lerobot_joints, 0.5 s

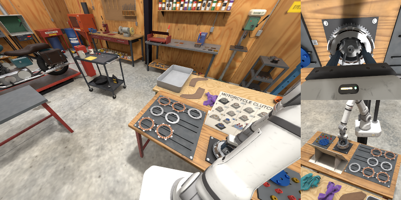R joints 46 25 129 -1 26 -25, 335 -286 923, -1 0 -100, 34 94 0, 69. Torso joints 546. Base. Camera 6 164 1584, 73 12 -68, 17 -99 0
{"j1.pos": 45.9, "j2.pos": 24.8, "j3.pos": 129.4, "j4.pos": -0.9, "j5.pos": 25.9, "j6.pos": -25.3, "grip.pos": 63, "t1.pos": 546.2, "forward.pos": 0.0, "left.pos": 0.0, "turn_left.pos": 0.0}

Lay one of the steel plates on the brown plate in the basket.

{"j1.pos": 45.9, "j2.pos": 25.0, "j3.pos": 129.4, "j4.pos": -0.7, "j5.pos": 25.8, "j6.pos": -25.4, "grip.pos": 56, "t1.pos": 546.2, "forward.pos": 0.1, "left.pos": 0.0, "turn_left.pos": 0.0}
